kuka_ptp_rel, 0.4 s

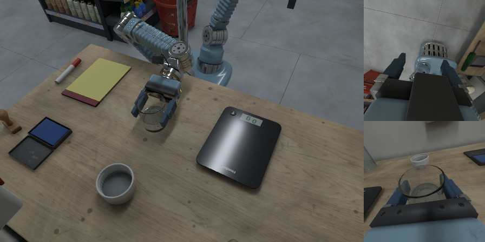R joints 2 -30 -15 112 -103 69 -96, 231 -645 954, 7 -97 -23, -100 -7 0, 81. L joints -36 13 -15 58 -17 115 14, 425 202 941, 0 0 -100, 0 -100 0, 94. Torso joints 234. Camera 546 -964 1471, -34 52 -78, 87 49 -6

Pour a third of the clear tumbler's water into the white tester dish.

R: PTP_REL {A1 -0.03, A2 0.05, A3 0.00, A4 -0.16, A5 0.24, A6 0.05, A7 -0.07}
R: GRIP(94.0)
